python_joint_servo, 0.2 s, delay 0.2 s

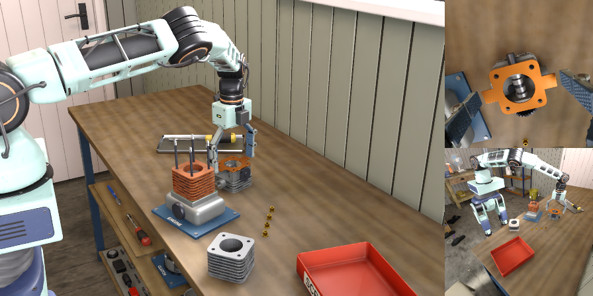R joints -10 80 50 58 -57 64 -55, 583 338 70, 0 0 -100, 93 35 0, 128. Torso joints 453. Base. Camera 97 -823 680, 33 85 -41, 93 -38 -3
arm.servo_j([-0.167, 1.400, 0.879, 1.004, -1.000, 1.115, -0.961])
arm.gripper.move(0.128)
torso.move(0.453)
base.move(0.000, 0.000, 0.000)

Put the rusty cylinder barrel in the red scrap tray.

arm.servo_j([-0.118, 1.283, 0.924, 1.105, -0.975, 1.168, -0.933])
arm.gripper.move(0.125)
